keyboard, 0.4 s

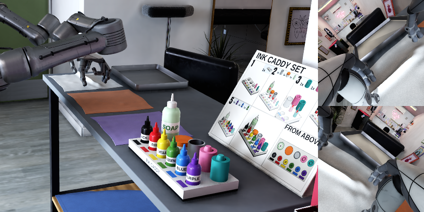R -233 497 1829, 9 99 5, 87 -10 48, 68, tips 12 9 133, 26 93 136, 6 92 136, -11 43 71. L -316 495 1994, 9 99 5, -92 10 -39, 27, tips 15 -29 134, 26 -72 135, 7 -72 135, -11 -43 71. Base. Camera 525, 2 31 95, 100 -6 0

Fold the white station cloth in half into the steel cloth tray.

L> z24 thumb -3 13 -1 index 0 -13 0 middle 0 -13 -1
